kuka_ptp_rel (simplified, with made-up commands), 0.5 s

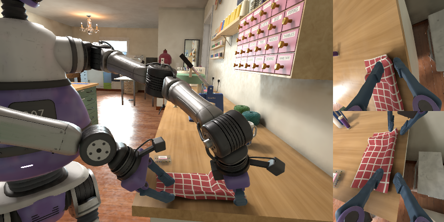R joints 79 -5 -109 64 -96 21 -143, 540 213 893, 26 70 -67, 67 -63 -39, 26. L joints 77 15 -88 34 -123 92 -115, 658 342 893, -4 50 -87, 68 -62 -39, 26. Torso joints 275. Camera 839 -62 1196, -73 64 -25, 66 75 3

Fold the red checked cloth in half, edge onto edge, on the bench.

R: PTP_REL {A1 7.65, A2 0.09, A3 -2.70, A4 3.80, A5 -8.00, A6 5.37, A7 7.62}
L: PTP_REL {A1 2.41, A2 4.85, A3 3.56, A4 9.05, A5 1.81, A6 -2.91, A7 4.96}
